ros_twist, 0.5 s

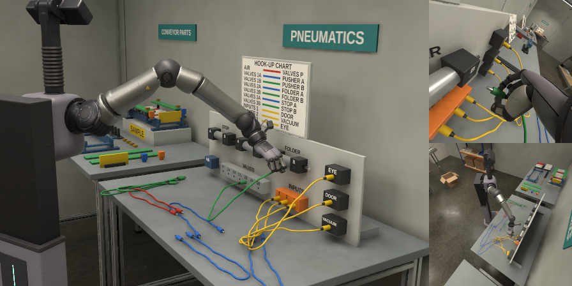R 338 -692 1030, 29 -18 -94, -53 -85 0, 2, tips 12 28 90, 17 47 92, 5 38 52, -8 36 47. Base. Camera -1099 -1293 1488, 84 49 -23, 51 -86 1

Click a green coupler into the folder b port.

twist: {linear: {x: 0.003, y: 0.001, z: 0.000}, angular: {x: 0.00, y: 0.00, z: 0.00}}
gripper: {position: 0.000}
thumb: {thumb_x: 0.000, thumb_y: 0.000, thumb_z: 0.000}
index: {index_x: 0.000, index_y: 0.002, index_z: 0.000}
middle: {middle_x: 0.000, middle_y: 0.000, middle_z: 0.000}
ring: {ring_x: 0.000, ring_y: 0.000, ring_z: 0.000}
cmd_vel: {linear: {x: 0.000, y: 0.000}, angular: {z: 0.000}}
